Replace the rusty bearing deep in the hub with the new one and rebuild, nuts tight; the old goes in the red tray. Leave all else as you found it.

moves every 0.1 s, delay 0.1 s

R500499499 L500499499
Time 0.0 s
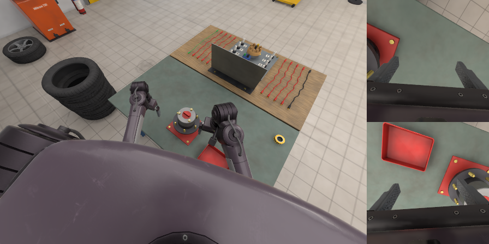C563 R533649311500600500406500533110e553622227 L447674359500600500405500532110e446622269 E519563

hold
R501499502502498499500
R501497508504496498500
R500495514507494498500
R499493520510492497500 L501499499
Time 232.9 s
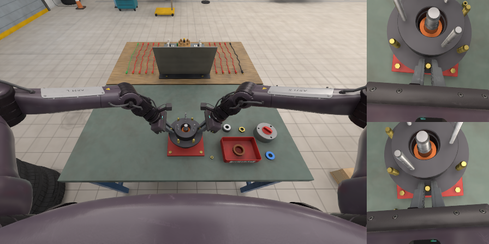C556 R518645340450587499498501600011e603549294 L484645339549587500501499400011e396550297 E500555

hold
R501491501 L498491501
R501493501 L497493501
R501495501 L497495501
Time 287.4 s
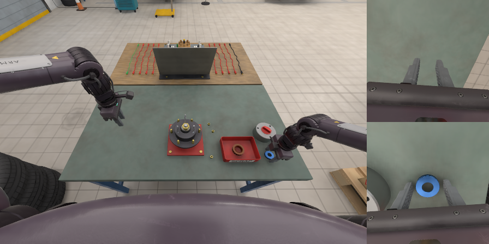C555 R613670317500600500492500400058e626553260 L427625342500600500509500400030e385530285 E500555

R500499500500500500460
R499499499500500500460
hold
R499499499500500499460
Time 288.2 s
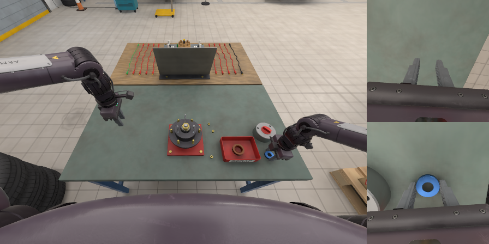C555 R613670317500600500492500400044e626553260 L427625342500600500509500400030e385530286 E500555

hold
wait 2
R498488499500501500500
R494476500500502500500
R482467503500504500500
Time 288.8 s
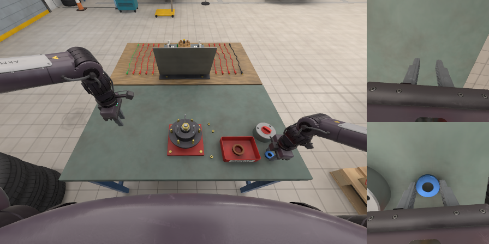C555 R613668317500600500491500400044e626552259 L427625342500600500509500400030e385530285 E500555

R468462506500506500500
R455462509500506500500
R448466510500505500500
R445470511500505500500
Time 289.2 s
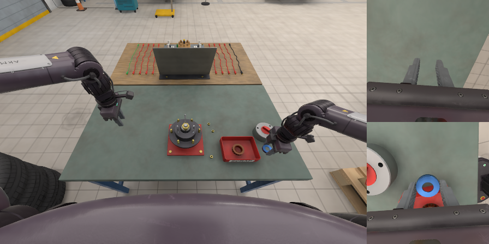C555 R601653320500600501484501401044e627550259 L427625342500600500509500400030e385530286 E500555

R445472511500505500500
R444474511499505500500
R443476511499505500500e478488543
R441477511500505501500e472477544
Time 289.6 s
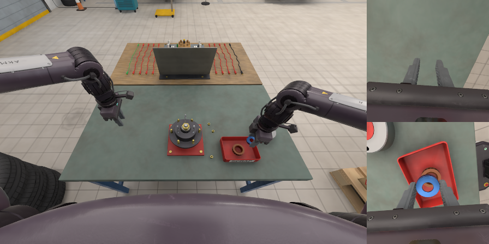C555 R577640325500600500476500403044e622548272 L427625342500600500509500400030e385530286 E500555

R442477512500505500500e467473543
R442478512500505500500e461472541
R442481511500505500500e457478538
R442481512500505500500e453477534
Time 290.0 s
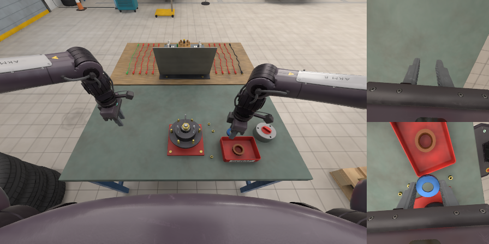C555 R551630331500600500469500405044e608536291 L427625342500600500509500400030e385530285 E500555

R442482512500505501500e449481530
R441484512501505501500e449489526
R441486511501506501500e446490522
R444489510500506500500e445488517
